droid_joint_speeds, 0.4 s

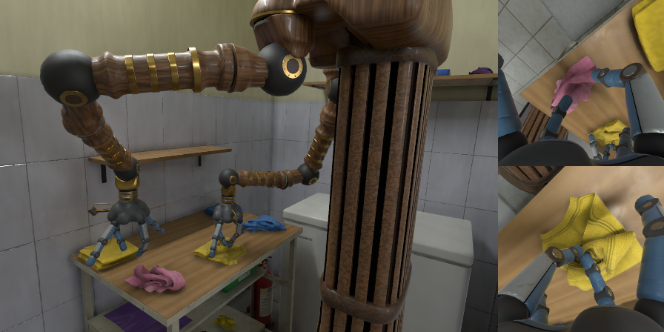R joints 48 33 -108 110 31 -97 59, 451 -13 54, 0 0 -100, 99 15 0, 0, tips 0 -9 180, 115 0 177, 0 11 180, -129 0 171. L joints 58 87 -127 106 -105 56 61, 577 355 128, 0 0 -100, 99 12 0, 55, tips 0 37 179, 146 0 157, 0 -37 179, -143 0 161. Torso joints 526. Base. Camera -284 890 592, 57 -81 -17, -82 -58 3

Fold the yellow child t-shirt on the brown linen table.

[0.05, -0.01, -0.08, -0.03, -0.03, 0.06, 0.00, 1.00, 0.000, 0.000, 0.000, 0.000, 0.000, 0.000, 0.000, 0.000, 0.000, 0.000, 0.000, 0.000, 0.00, 0.00, 0.00, 0.00, 0.00, 0.00, 0.00, 0.72, 0.000, 0.000, 0.000, 0.000, 0.000, 0.000, 0.000, 0.000, 0.000, 0.000, 0.000, 0.000, 0.000, 0.000, 0.000, 0.000]
